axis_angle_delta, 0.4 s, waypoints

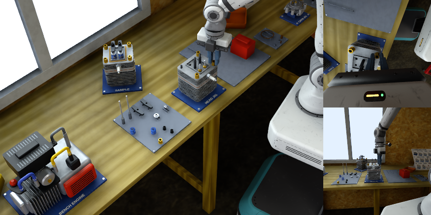R 426 125 147, 0 0 -100, -99 -13 0, 14. Base. Camera -150 1203 1247, 41 -53 -74, -83 -56 -6

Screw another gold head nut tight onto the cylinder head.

position: 0.0 0.0 0.0; gripper: 2.9
base: 0.0 0.0 0.0
